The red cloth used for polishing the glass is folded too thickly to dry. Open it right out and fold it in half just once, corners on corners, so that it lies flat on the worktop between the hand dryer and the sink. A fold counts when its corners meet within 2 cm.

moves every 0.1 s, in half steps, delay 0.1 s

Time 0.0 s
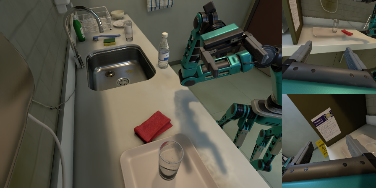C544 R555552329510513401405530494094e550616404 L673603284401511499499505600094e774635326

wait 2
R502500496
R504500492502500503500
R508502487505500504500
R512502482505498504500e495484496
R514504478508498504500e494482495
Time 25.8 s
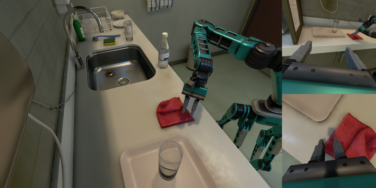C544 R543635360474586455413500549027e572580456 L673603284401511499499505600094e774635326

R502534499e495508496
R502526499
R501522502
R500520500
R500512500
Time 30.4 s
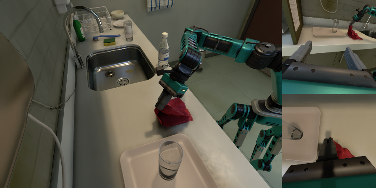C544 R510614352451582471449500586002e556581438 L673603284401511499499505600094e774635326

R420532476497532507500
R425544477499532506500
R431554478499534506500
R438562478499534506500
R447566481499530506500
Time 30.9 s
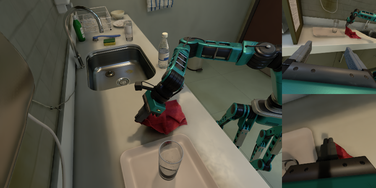C544 R487626345441580489482500598002e548586421 L673603284401511499499505600094e774635326

R460560484501526504500
R470552489500522503500
R480548492501518502500
R487542495501514502522
R493524497501508502500
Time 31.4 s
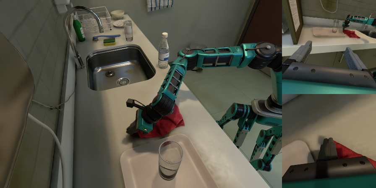C544 R478641341438579503504499600002e546593406 L673603284401511499499505600094e774635326

hold
hold
R500500500
hold
R499500498
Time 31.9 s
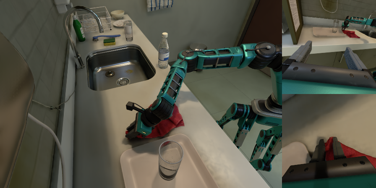C544 R478643341438578505506499600024e546594404 L673603284401511499499505600094e774635326

R494502487
R487504475498500501500
R487504470
R488504472
R493502483
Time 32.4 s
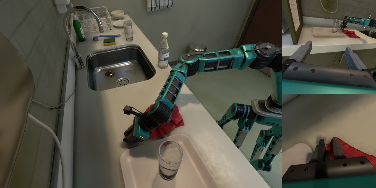C544 R475644336438578504506500600024e546596399 L673603284401511499499505600094e774635326

hold
hold
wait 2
R500472500
R504444502e497478507
R521436510500496500500
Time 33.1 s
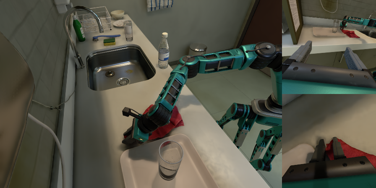C544 R475642335437578504506500600024e546596396 L672603284401511499499505600094e774635326

R541444517502492499500
R564464526500488497500
R579480530499484496500
R587488534500482493500
R587492534500484493500
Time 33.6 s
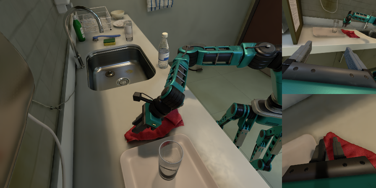C544 R488629340438579498497500600024e546590410 L673603284401511499499505600094e774635326

R587496534501484494500
R589500533501484494500
R589508533501484494500
R588514531503484493500e522488553
R588518531503484493500
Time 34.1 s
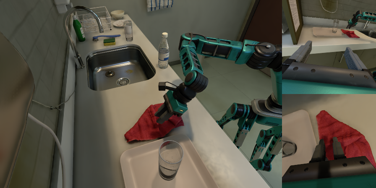C544 R510628348442581490483500599024e551583428 L673603284401511499499505600094e774635326

R587518530500486493500
R573514524501488494500
R554510518501490494500
R530508511
hold
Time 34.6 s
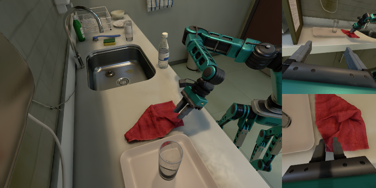C544 R533632357448584483469500595024e557580439 L673603284401511499499505600094e774635326

hold
hold
hold
R504522499500508500500
R508544497500514500500
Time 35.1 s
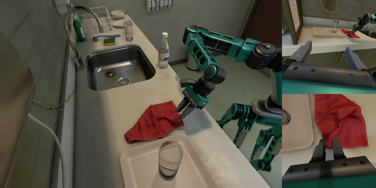C544 R534632357449584483469500595024e558580440 L673603284401511499499505600094e774635326

R506544498502512499500
R503532500
R503526500500502500500
R502524499
R500514500
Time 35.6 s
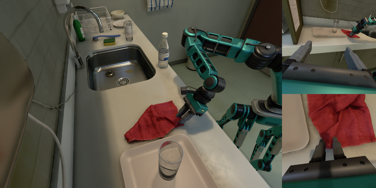C544 R535642357448585488477500597024e555581435 L673603284401511499499505600094e774635326

hold
R500500500
R500500500500500500497
hold
R500500500
hold
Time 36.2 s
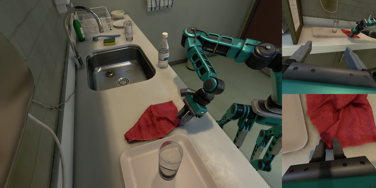C544 R535644357448585488477500597024e555581435 L673603284401511499499505600094e774635326

R500500500500500500497
hold
R500500500500500500497
hold
R500500500500500500497
